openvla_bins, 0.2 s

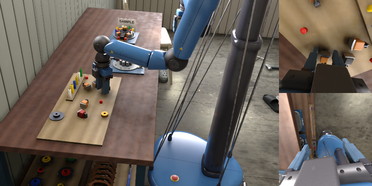R 268 -394 1846, -5 83 55, 99 -2 13, 94. L -170 -19 1375, -5 84 55, -63 -45 63, 42. Base. Camera 783, 5 -83 -55

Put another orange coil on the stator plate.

128 128 128 128 128 128 255 128 128 128 128 128 128 6 128 128 128
